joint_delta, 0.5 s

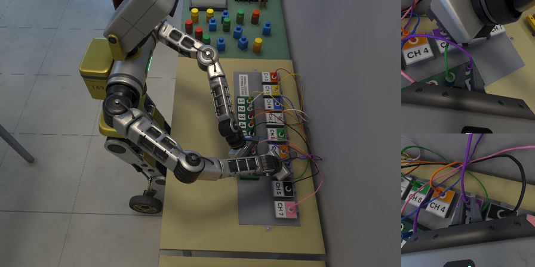R joints 78 33 -102 56 108 -29 -22, 674 -205 70, 55 38 -75, 57 -82 0, 12. L joints 81 -20 -114 51 55 -42 66, 542 -215 71, 58 -34 -74, -51 -86 -1, 12. Torso joints 429. Base. Camera 381 -786 1205, -5 52 -85, 99 11 0

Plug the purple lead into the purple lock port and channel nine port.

R455476528447520508446488 L445488518447464513473488 T501 B500500500
